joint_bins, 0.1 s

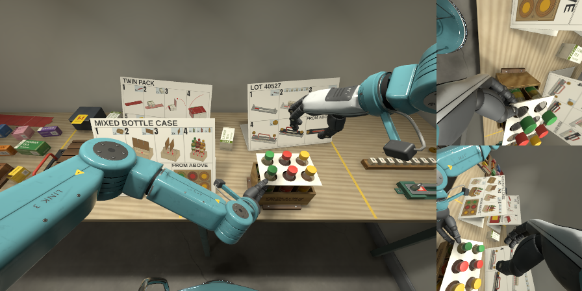R joints 82 67 -64 134 71 -69 10, 418 -212 369, 30 -16 -94, 61 79 6, 41, tips 15 19 125, 24 75 126, 7 75 125. L joints 70 0 -118 98 3 -60 -85, 408 -148 141, 75 -67 -1, -1 -2 100, 0, tips 15 -39 124, 24 -53 125, 7 -52 125. Torso joints 433. Base. Head 0 48. Camera 111 0 648, 67 0 -74, 0 -100 0

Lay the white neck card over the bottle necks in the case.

128 128 128 128 128 128 128 110 128 128 128 128 128 128 128 128 128 128 128 128 128 128 128 128 0 128 128 128 128 128 128 128 128 128 128 128 128 128 128 128
